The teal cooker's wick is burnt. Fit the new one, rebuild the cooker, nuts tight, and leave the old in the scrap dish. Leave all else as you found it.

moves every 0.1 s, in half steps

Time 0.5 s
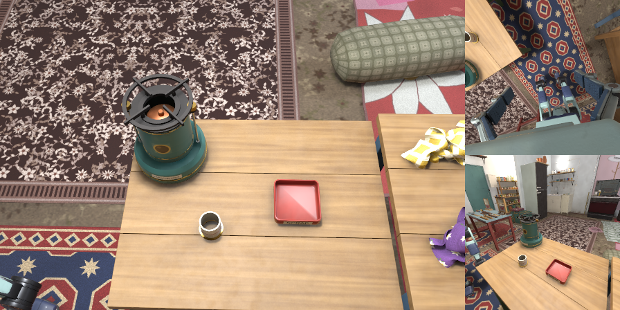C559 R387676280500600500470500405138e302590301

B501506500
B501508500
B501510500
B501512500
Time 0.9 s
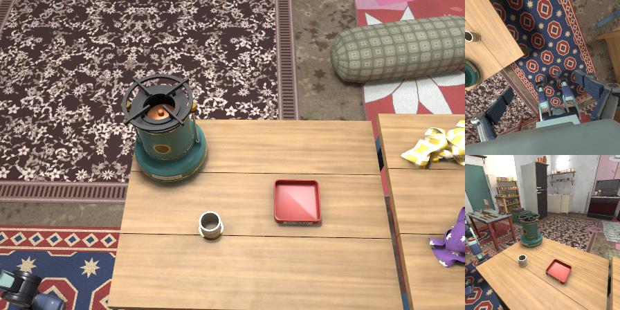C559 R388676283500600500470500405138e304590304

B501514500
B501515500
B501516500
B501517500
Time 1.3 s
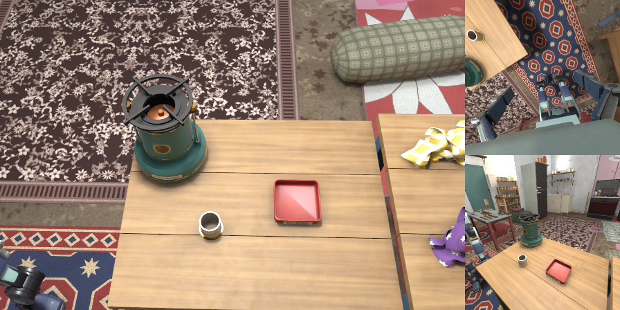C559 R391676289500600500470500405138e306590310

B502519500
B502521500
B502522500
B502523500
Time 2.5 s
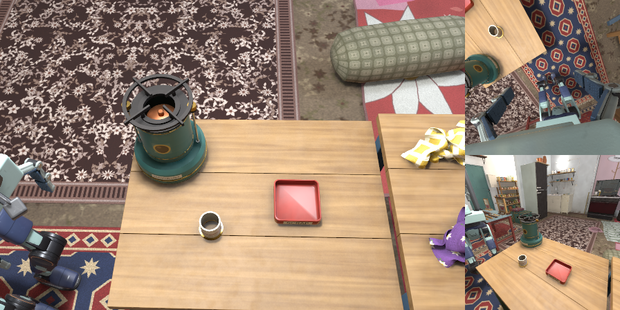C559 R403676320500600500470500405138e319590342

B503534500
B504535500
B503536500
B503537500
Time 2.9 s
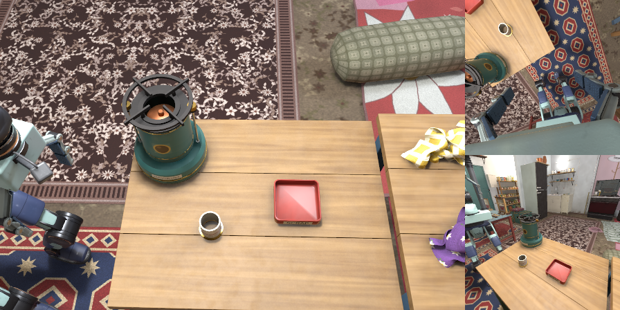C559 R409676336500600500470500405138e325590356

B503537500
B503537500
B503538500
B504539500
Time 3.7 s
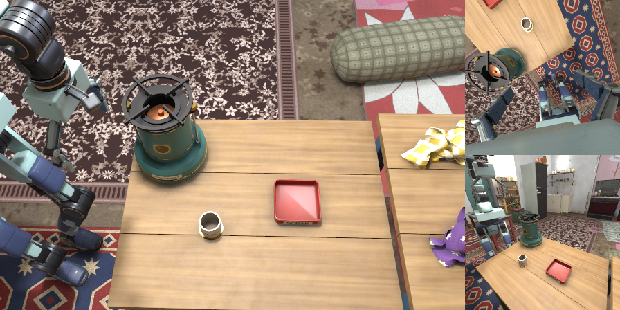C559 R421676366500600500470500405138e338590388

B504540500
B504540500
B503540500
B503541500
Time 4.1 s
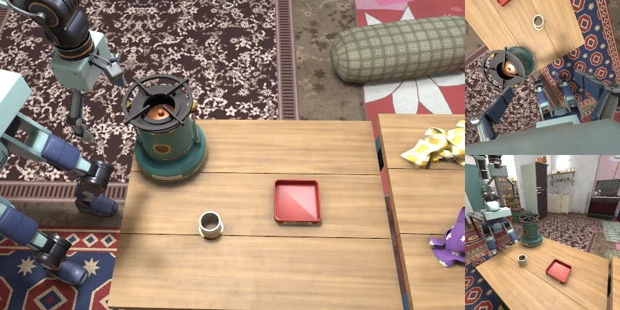C559 R429676385500600500470500405138e344590405

B503541501
B504541501
B504540500
B504539499
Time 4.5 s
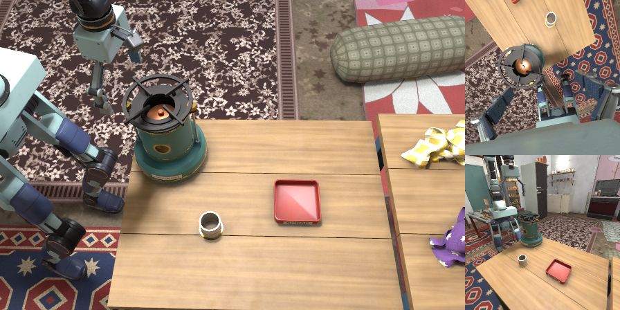C559 R435676400500600500470500405138e351590422

B503540500
B503539500
B503538500
B503538500
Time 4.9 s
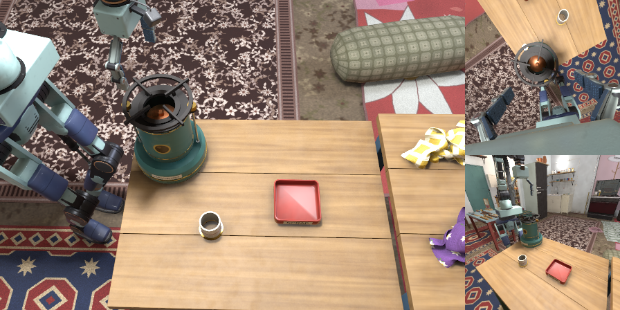C559 R442676418500600500470500405138e357590438

B503537500
B503536500
B503536500
B503535500
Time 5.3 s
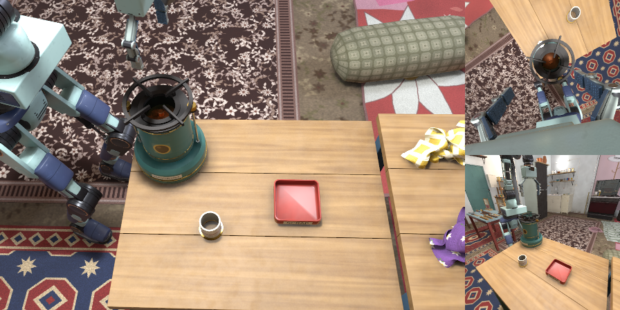C559 R448676433500600500470500405138e363590453

B503534500
B503533500
B503533500
B503532500
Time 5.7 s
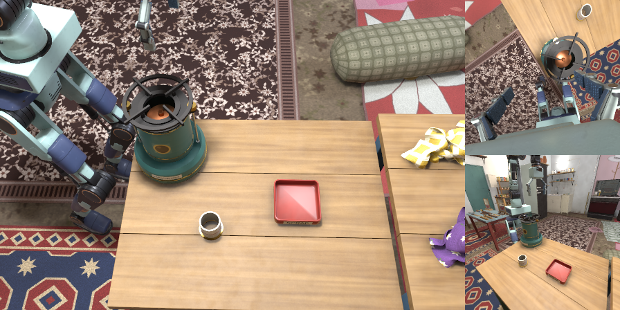C559 R453676445500600500470500405138e369590467

B503530500
B502528500
B502528500
B502527500
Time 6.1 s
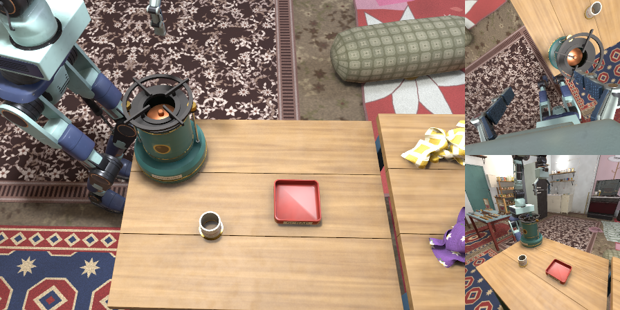C559 R458676458500600500470500405138e374590479

B503525500
B502523500
B502522500
B502521500
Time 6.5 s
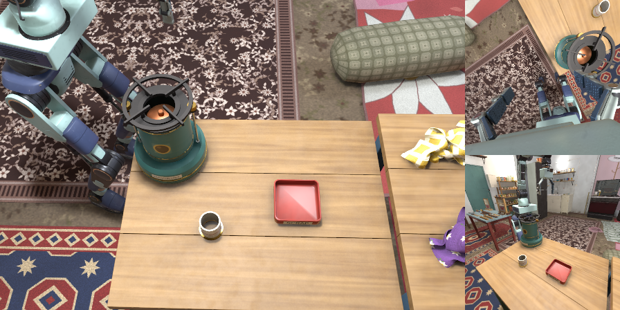C559 R462676468500600500470500405138e378590489

B502520500
B501518500
B501517500
B501515500
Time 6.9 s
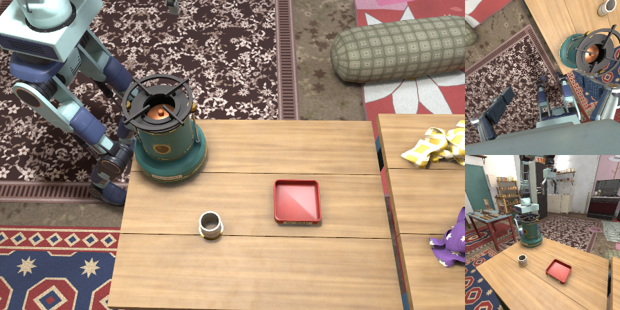C559 R465676475500600500470500405138e381590496

B501513500
B501512500
B501511500
B501509500
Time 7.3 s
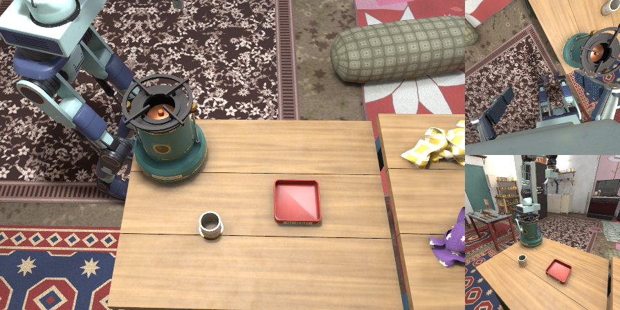C559 R467676480500600500470500405138e383590501

B501507500
B501505500
B500503500
B500502500
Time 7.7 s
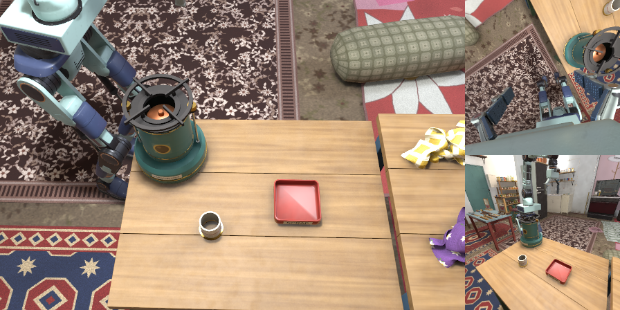C559 R468676482500600500470500405138e384590504

hold
B501502498
B503504494
B506507490
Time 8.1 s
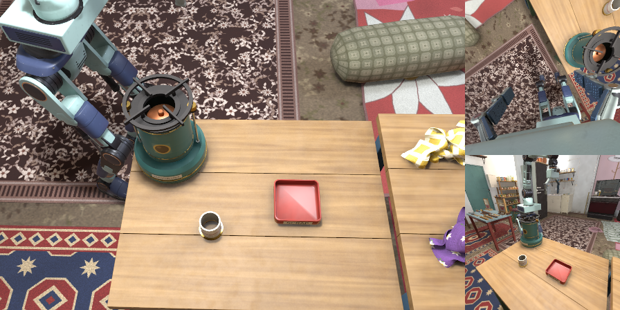C559 R468676482500600500469500405138e385590504

B508510486
B509513483
B510515480
B513517476
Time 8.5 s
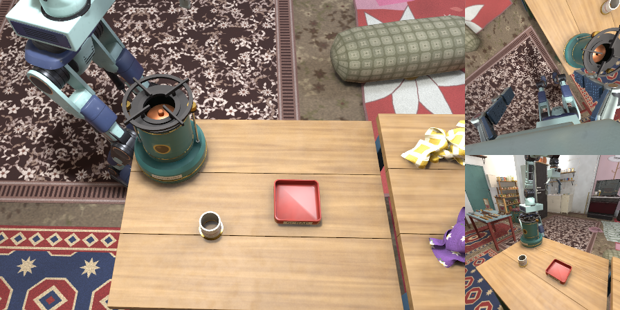C559 R472676480501600500465501406138e389590506

B515519472
B516521469
B518523467
B520525464
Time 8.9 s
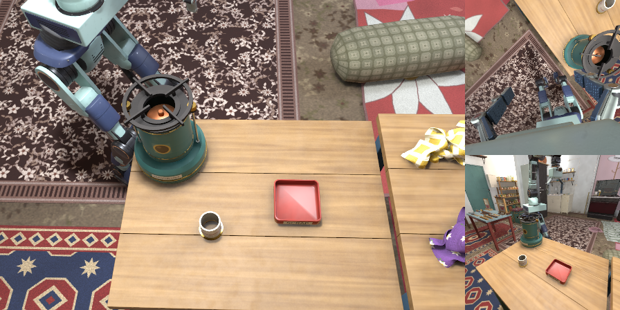C559 R479676475501600500455501411138e398590510

B521526461
B522528458
B524530456
B525531455
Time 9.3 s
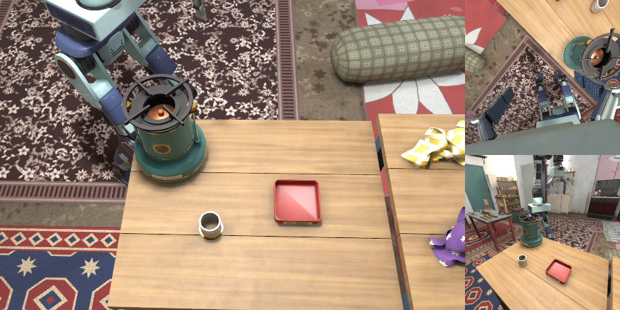C559 R486676469501600500445501417138e411590513

B526532453
B527534450
B528535448
B529536448
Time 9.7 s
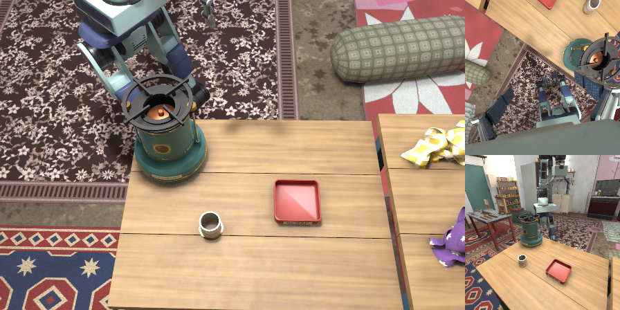C559 R494676459501600500433501426138e427590514

B529536447
B530537445
B530537445
B531538444
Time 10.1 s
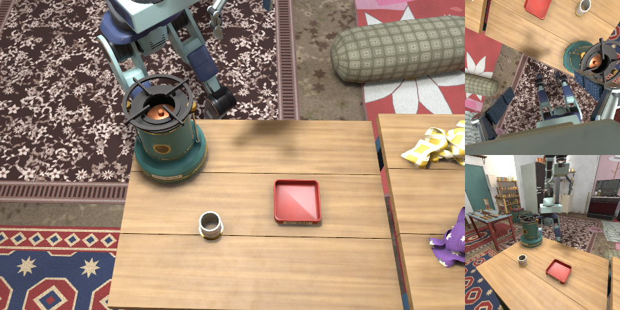C559 R500676448501600500421501438138e444590513

B531538444
B531538444
B531538444
B531538445
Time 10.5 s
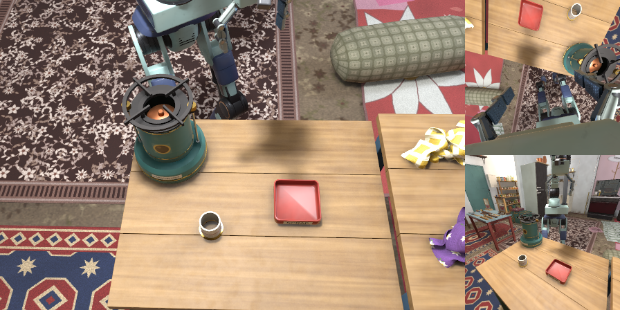C559 R506676433501600500411501455138e461590509

B529536447
B529536446
B528535448
B528534450
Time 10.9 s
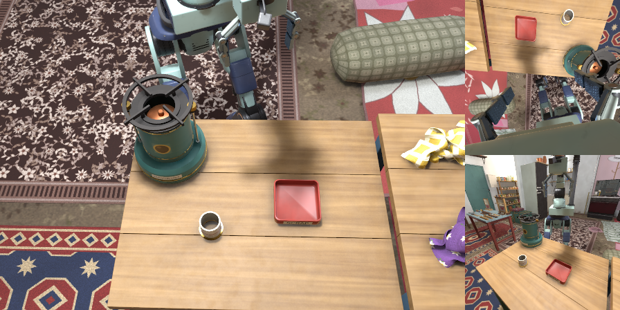C559 R508676422501600500405501468138e476590503

B526533453
B526532453
B524530456
B523528458
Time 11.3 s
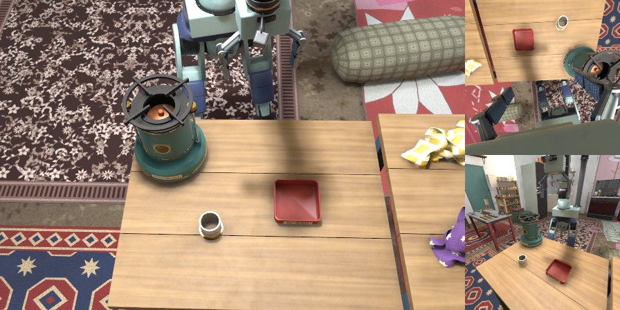C559 R509676409501600500401501483138e489590495

B521527460
B520526463
B518523467
B516521469
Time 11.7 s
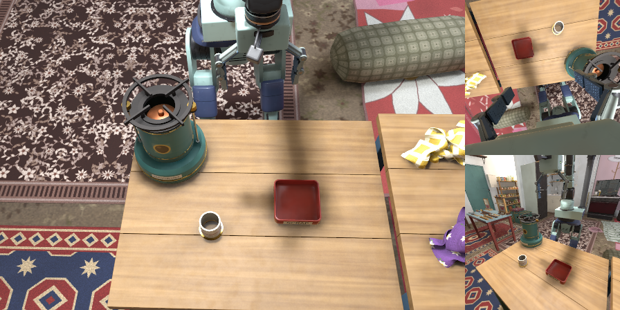C559 R508676401501600500400500493138e498590487

B515519472
B513517476
B511515479
B509512482
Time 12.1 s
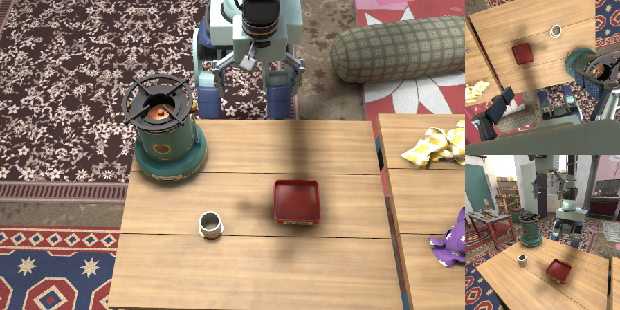C559 R507676395500600500400500501138e504590482

B507509486
B505507490
B504505493
hold
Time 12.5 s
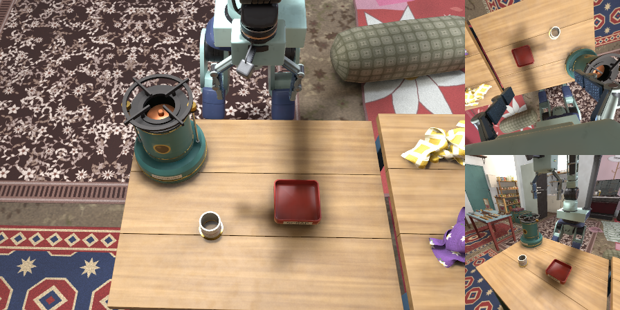C559 R506676392500600500400500504138e506590479

hold
hold
hold
hold
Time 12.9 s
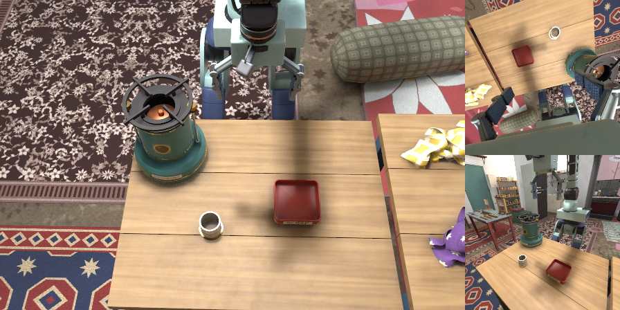C559 R506676392500600500400500504138e506590479

R486498505500502500500
R470496511500506500493
R450502518500516500500
R437510521500526500486
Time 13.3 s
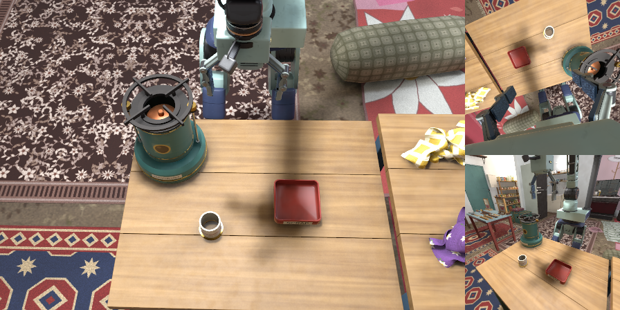C559 R498676395500600500401500513129e505589481

R430518526500532500500
R427522527500534500491
R428524525500534500500
R428526525502536500491
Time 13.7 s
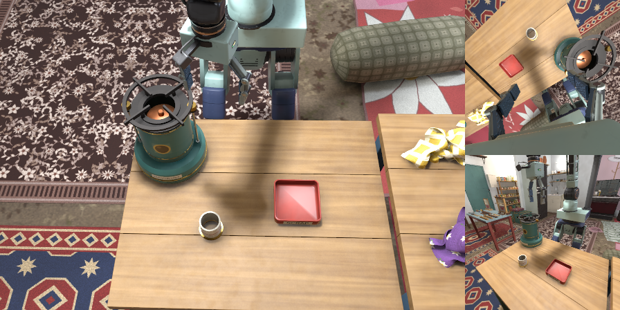C559 R484681400501600499406501535116e503589484

R428526525501536502500
R428530525501534502491
R430532526500534502500
R432536524500534500493
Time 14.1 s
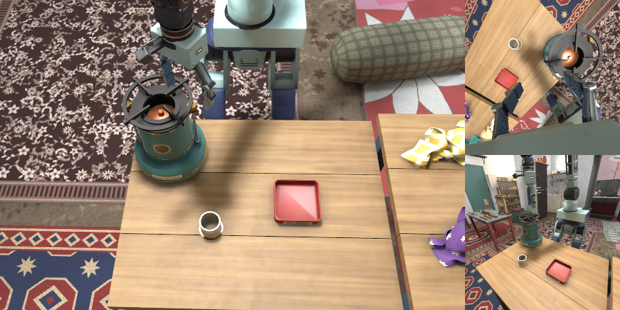C559 R469687406500600500419500559101e500589483

R439536522500532500500
R446536519500526502500
R464530514500514502500
R480524507500506500500
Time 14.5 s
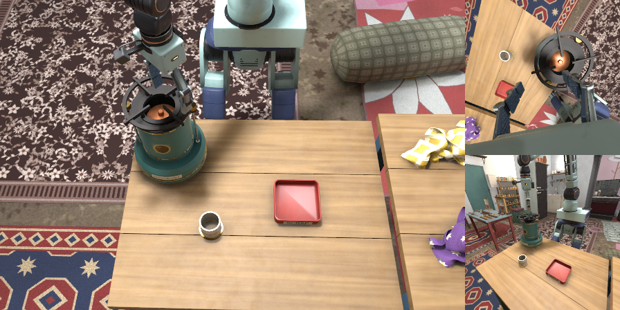C559 R457695411500600500432500573097e498590480

R491514502
hold
R500500500
hold
hold
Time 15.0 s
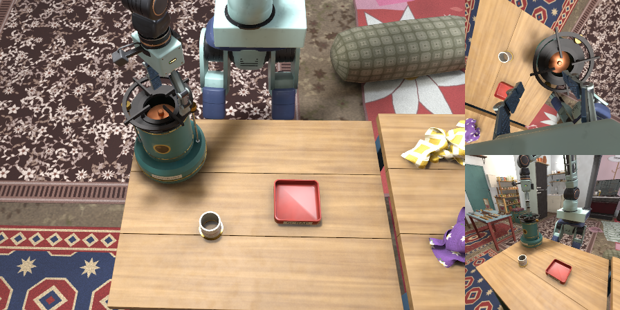C559 R456697411500600500433500574097e497590479

hold
R499512498
R497526497
R495540497
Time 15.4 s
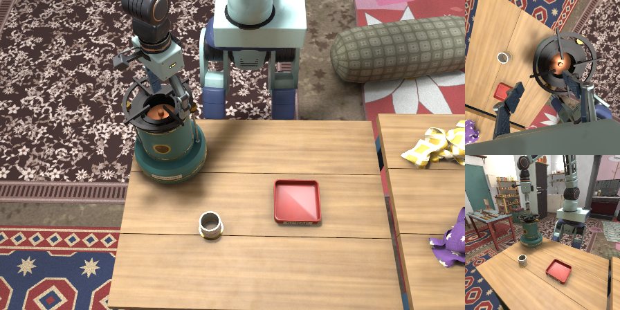C559 R455701410500600500432500574097e496591478

R499550498
R500554498500498500500
R500552500
R500540500
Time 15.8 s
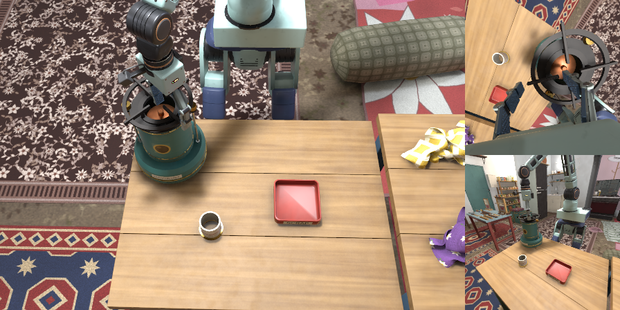C559 R455712410500600500432500573097e495593472

R500528500
R500512500
R500504502
hold
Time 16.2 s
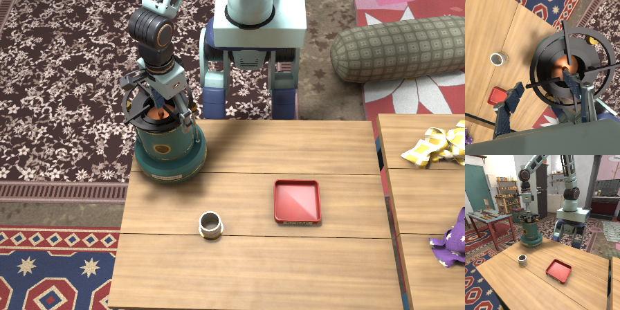C559 R455715410500600500432500573097e494594470

R500500500500500500460
R500500500500500500460
R500500500500500500460
R500500500500500500460
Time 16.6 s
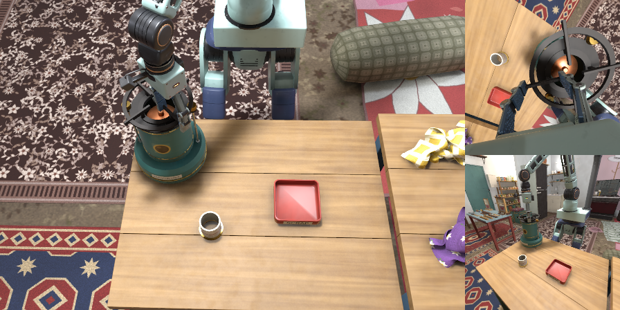C559 R455715410500600500432500573079e494594470

R500500500500500500460
R500500500500500500490
R500500500500500500490
R500500500500500500490
R500490500
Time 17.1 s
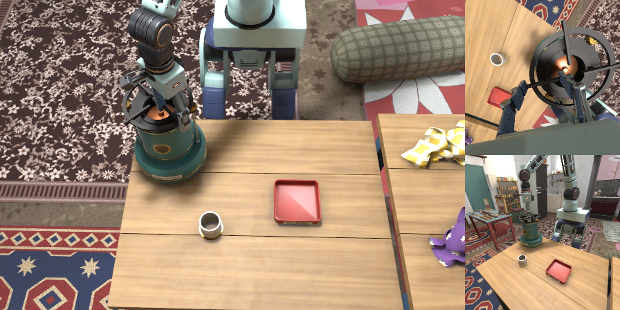C559 R455715410500600500432500573079e494594470

R500474500
R504452499
R510432500501500502500
R529430501
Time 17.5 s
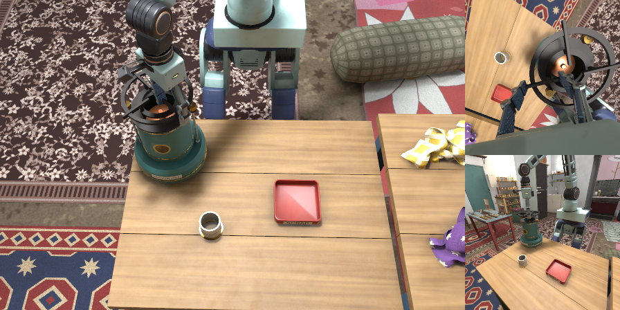C559 R456705410501600500432501573079e496591475

R555440501501500502500
R580460501
R595482501
R603500501
